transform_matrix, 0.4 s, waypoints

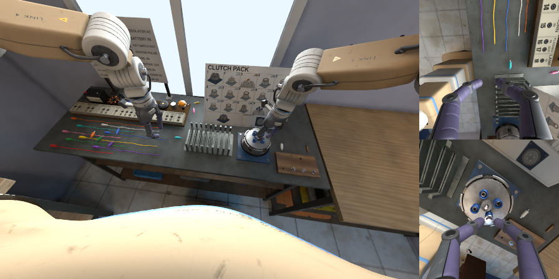R 444 -177 931, 0 0 -100, 50 -87 0, 15, tips 0 -17 146, 0 15 147. L 373 249 992, 0 0 -100, 100 0 0, 23, tips 0 20 146, 0 -20 147. Base. Head 8 57. Camera 88 11 1425, 53 8 -84, 14 -99 0
right matrix: 0.865 0.501 -0.004 0.444 0.501 -0.865 0.002 -0.177 -0.003 -0.003 -1.000 0.931; gripper: 0.015; thumb: 0.000 -0.017 0.146; index: 0.000 0.015 0.147
left matrix: -0.003 1.000 -0.001 0.373 1.000 0.003 -0.003 0.249 -0.003 -0.001 -1.000 0.992; gripper: 0.023; thumb: 0.000 0.020 0.146; index: 0.000 -0.020 0.147
base: 0.000 0.000 0.000
head: 0.141 1.001

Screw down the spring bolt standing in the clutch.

right matrix: 0.853 0.521 -0.006 0.445 0.521 -0.853 0.001 -0.178 -0.004 -0.003 -1.000 0.927; gripper: 0.000; thumb: 0.000 -0.013 0.146; index: 0.000 0.012 0.147
left matrix: -0.003 1.000 -0.001 0.373 1.000 0.003 -0.002 0.249 -0.002 -0.001 -1.000 0.992
